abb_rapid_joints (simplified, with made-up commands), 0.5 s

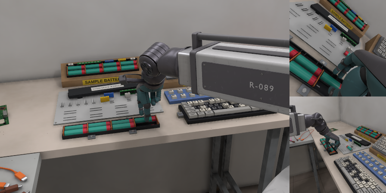R joints -17 84 24 -20 -58 42, 624 134 20, -8 5 -100, 95 -31 -9, 28, tips 15 26 122, 23 70 123, 6 69 122, -8 30 76, -18 31 67. Torso joints 592. Base. Camera -117 513 494, 80 -41 -44, -47 -88 -4
MoveAbsJ [-16.7,84.2,23.9,-19.9,-58.2,42.1], v10, fine, tool0;
g_MoveTo 28.3;
Set_thumb [14.7,26.0,121.7];
Set_index [23.4,69.5,122.8];
Set_middle [6.1,69.1,122.4];
Set_ring [-8.4,30.1,75.5];
Set_little [-17.9,31.3,66.9];
Set_torso [592.2];
Set_base [0.0,0.0,0.0];

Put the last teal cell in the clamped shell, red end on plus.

MoveAbsJ [-13.6,86.1,45.3,-19.6,-57.9,38.8], v200, fine, tool0;
g_MoveTo 28.5;
Set_thumb [14.4,26.4,121.7];
Set_index [23.3,69.3,122.7];
Set_middle [6.0,69.2,122.3];
Set_ring [-8.5,31.2,77.4];
Set_little [-17.9,32.4,70.1];
Set_base [-0.1,0.0,0.0];
